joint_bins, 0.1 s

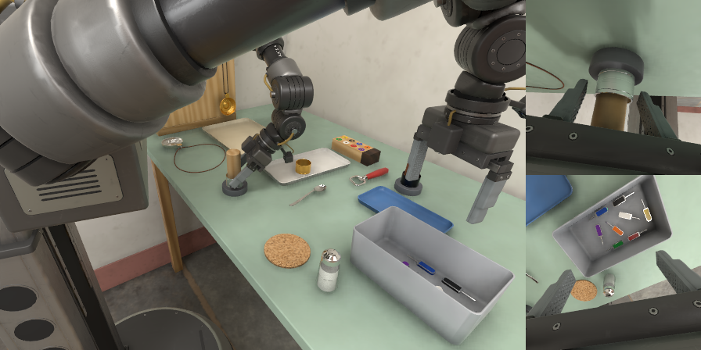R joints 121 30 -123 93 -72 26 149, 564 -288 214, 0 0 -100, 0 -100 0, 110. L joints 97 6 -125 101 -66 41 164, 336 134 47, -65 17 -74, -26 -97 0, 68. Torso joints 678. Base. Camera 172 -565 471, 29 81 -51, 95 -33 1

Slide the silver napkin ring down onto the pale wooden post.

128 128 128 128 128 128 128 255 129 127 128 126 127 130 126 158 128 128 128 128
